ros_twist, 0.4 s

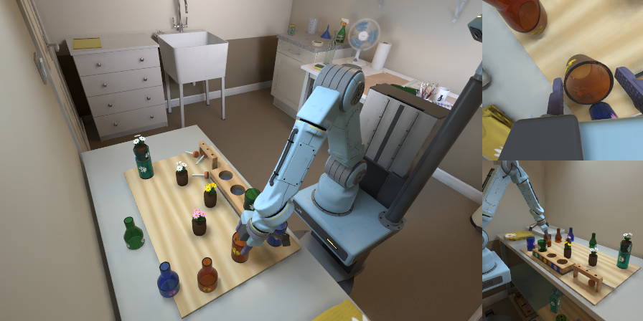R 526 63 89, 31 -12 -94, -35 -94 0, 72. Base. Camera 790 405 762, -44 -65 -62, -85 52 6

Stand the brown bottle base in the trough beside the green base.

twist: {linear: {x: 0.005, y: -0.008, z: -0.022}, angular: {x: 0.00, y: 0.00, z: 0.00}}
gripper: {position: 0.072}
cmd_vel: {linear: {x: 0.000, y: 0.000}, angular: {z: 0.000}}
